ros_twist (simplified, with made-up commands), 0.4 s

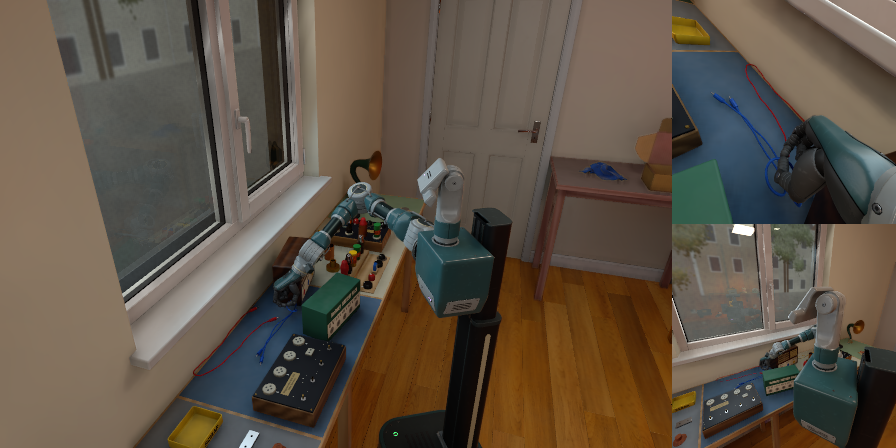R 529 -239 71, 1 21 -98, 100 -5 0, 0, tips 18 38 107, 19 51 109, 6 46 63, -10 43 56, -22 42 51. Base. Camera 613 1135 1084, -17 -88 -45, -98 20 -1

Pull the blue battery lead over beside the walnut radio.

twist: {linear: {x: -0.001, y: 0.000, z: -0.004}, angular: {x: 0.00, y: 0.00, z: 0.00}}
gripper: {position: 0.001}
thumb: {thumb_x: 0.000, thumb_y: -0.002, thumb_z: 0.001}
index: {index_x: -0.001, index_y: 0.002, index_z: 0.003}
middle: {middle_x: 0.000, middle_y: 0.000, middle_z: 0.000}
ring: {ring_x: 0.000, ring_y: 0.000, ring_z: 0.000}
little: {little_x: 0.000, little_y: 0.000, little_z: 0.000}
cmd_vel: {linear: {x: 0.000, y: 0.000}, angular: {z: 0.000}}
